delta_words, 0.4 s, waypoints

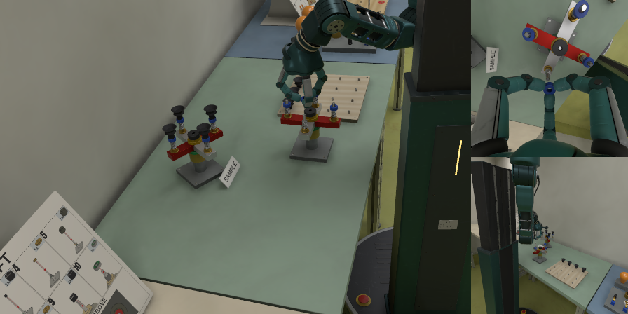R 89 691 1146, 0 100 1, 91 0 -42, 16, tips 0 -17 136, 14 8 136, -13 8 136. Base. Camera 877, -7 59 81, 99 12 0

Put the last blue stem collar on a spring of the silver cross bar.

R left 2 down 6 near 7 ccw 1 close 15t500503499i496496498m503496498 B500500500
